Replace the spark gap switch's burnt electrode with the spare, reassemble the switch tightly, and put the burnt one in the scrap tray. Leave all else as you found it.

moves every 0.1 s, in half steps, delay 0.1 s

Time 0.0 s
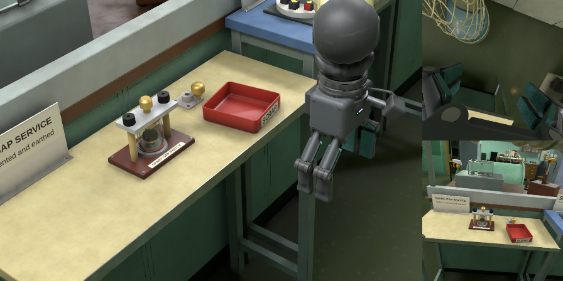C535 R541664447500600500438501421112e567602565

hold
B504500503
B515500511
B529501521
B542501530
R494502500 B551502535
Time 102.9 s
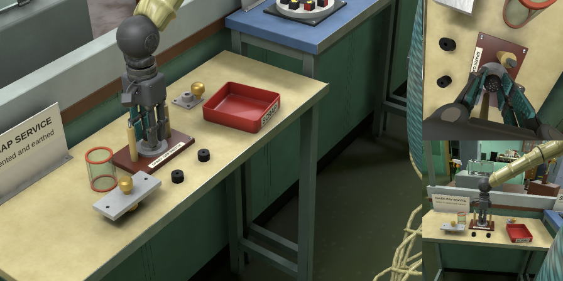C535 R459720561500600500422500562031e533595629

R501482497
R502478499
R502474499
R502470499e508476499
R500470500e507476497
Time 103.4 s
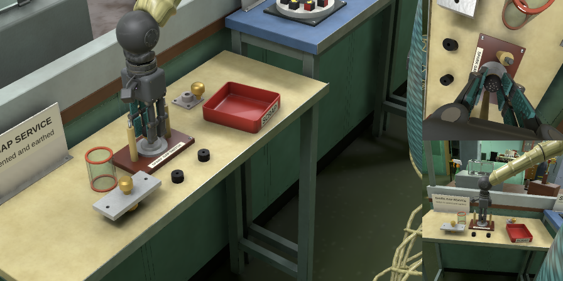C535 R459715561500600500422500562031e534591629

R500480500e504488500
R500484500e505492502
R500468500e510482502
R502448499e516474506
R506432500
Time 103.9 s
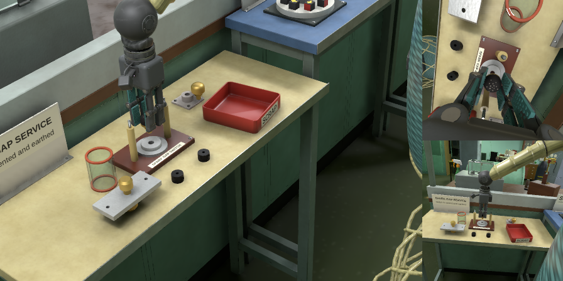C535 R459708561500600500422500563031e536588629

R513428505
R525438518
R540450529
R557468539
R567486546
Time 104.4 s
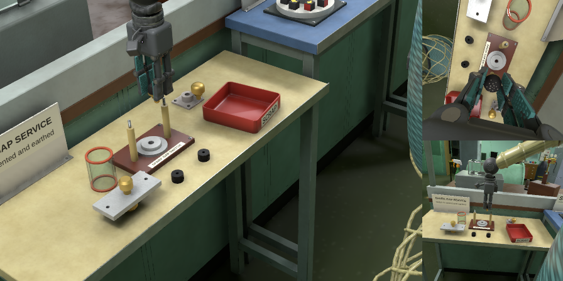C535 R468691567500600500422500563031e548576638

R569496547
R568500550
R568500550
R569502547
R570512549e555488538
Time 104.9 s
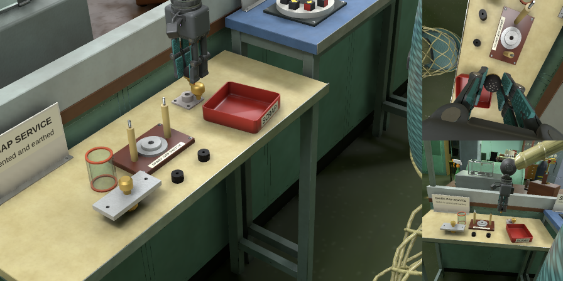C535 R487691581500600500422500562031e564572651

R570528549e550496538
R567546548e542510539
R565560547e536518539
R558562541e526524532
R548552532e519520525
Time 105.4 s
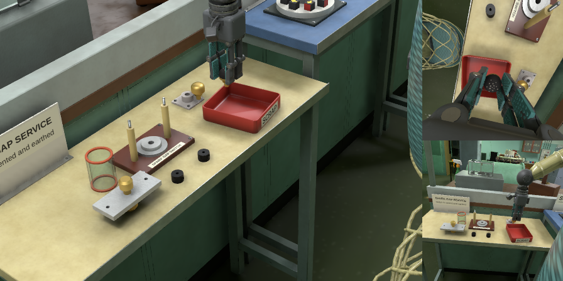C535 R505704594500600499422500563031e575575662

R529534518e511514515
R514516507
R504506500
hold
R500500500
